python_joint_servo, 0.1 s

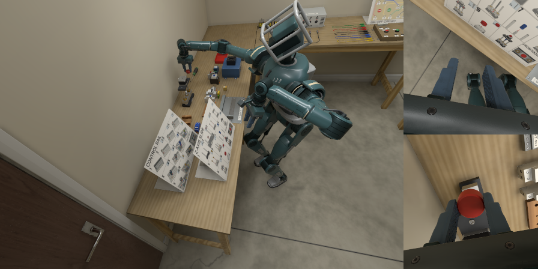R joints 89 68 -69 62 -100 108 120, 463 -571 1040, -1 0 -100, -78 62 0, 35. L joints 138 58 -103 121 -68 90 51, 381 217 1160, 30 -6 -95, -19 -98 0, 35. Torso joints 382. Base. Camera 717 807 1912, -11 -64 -76, -92 35 -16
right.servo_j([1.554, 1.188, -1.203, 1.074, -1.752, 1.882, 2.100])
right.gripper.move(0.035)
left.servo_j([2.407, 1.021, -1.797, 2.114, -1.193, 1.574, 0.893])
left.gripper.move(0.035)
torso.move(0.382)
base.move(0.000, 0.000, 0.000)

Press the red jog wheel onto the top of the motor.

right.servo_j([1.632, 1.052, -1.199, 0.981, -1.794, 1.945, 2.085])
right.gripper.move(0.000)
left.servo_j([2.407, 1.022, -1.797, 2.114, -1.192, 1.574, 0.892])
